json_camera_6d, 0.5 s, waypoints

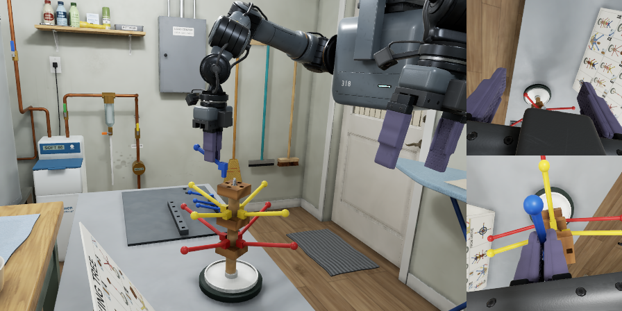R -52 2 863, -4 97 24, 59 -17 79, 8. L 252 6 493, -19 95 25, -90 -6 -44, 94. Base. Camera 550, 4 -97 -24
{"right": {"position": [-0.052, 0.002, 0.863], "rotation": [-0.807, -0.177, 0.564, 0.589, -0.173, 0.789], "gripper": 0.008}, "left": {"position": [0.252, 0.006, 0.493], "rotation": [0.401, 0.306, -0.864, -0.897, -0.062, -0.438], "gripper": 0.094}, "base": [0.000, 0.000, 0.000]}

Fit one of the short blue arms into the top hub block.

{"right": {"position": [-0.045, 0.021, 0.879], "rotation": [-0.807, -0.175, 0.564, 0.590, -0.178, 0.788], "gripper": 0.000}, "left": {"position": [0.252, 0.006, 0.493], "rotation": [0.401, 0.305, -0.864, -0.897, -0.062, -0.438], "gripper": 0.094}, "base": [0.000, 0.000, 0.000]}
